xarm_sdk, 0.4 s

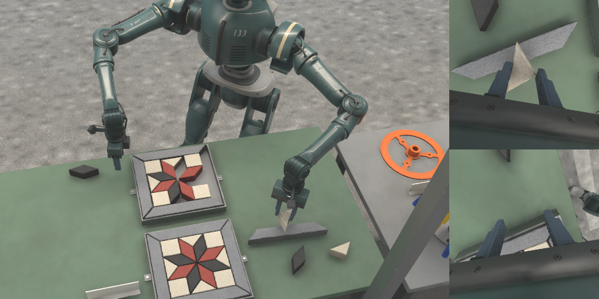R 559 -171 84, 0 1 -100, -89 -45 0, 60. L 494 443 107, 16 2 -99, 8 -100 0, 39. Base. Camera 1519 650 1584, -60 -26 -76, -46 89 6
right.set_servo_cartesian([559.5, -171.0, 83.9, -179.8, 0.6, -63.3])
right.set_gripper_position(466)
left.set_servo_cartesian([494.4, 443.0, 106.7, -179.8, -9.1, 4.8])
left.set_gripper_position(301)
base.move(0.0, 0.0, 0.0)

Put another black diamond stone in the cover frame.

right.set_servo_cartesian([578.1, -201.7, 81.1, -179.8, 0.3, -67.6])
left.set_servo_cartesian([516.2, 344.4, 105.3, -180.0, -9.2, -9.0])
left.set_gripper_position(215)
base.move(0.1, -0.1, 0.0)
